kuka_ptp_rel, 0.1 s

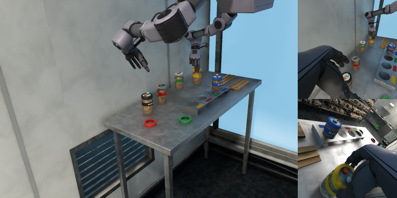R joints 37 14 37 39 -99 -132, 462 -336 118, 0 0 -100, -50 87 0, 59, tips 15 10 124, 24 83 125, 5 84 125, -11 40 64, -27 37 58. L joints -16 66 116 103 -58 -20, 351 331 322, -30 -40 -87, -77 64 -2, 86, tips 16 3 124, 25 -97 126, 5 -97 126, -15 -97 122, -38 -96 106. Torso joints 742. Base. Camera -513 1259 687, 63 -67 -39, -75 -66 -7

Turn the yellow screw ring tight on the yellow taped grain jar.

R: GRIP(42.8)
R: SET_thumb({thumb_x 0.4, thumb_y 1.3, thumb_z -1.0})
R: SET_index({index_x 0.0, index_y -2.4, index_z -0.9})
R: SET_middle({middle_x 0.0, middle_y -2.6, middle_z -0.5})
R: SET_ring({ring_x 0.0, ring_y 0.0, ring_z -1.3})
R: SET_little({little_x 0.0, little_y 0.0, little_z -1.3})
L: GRIP(86.2)
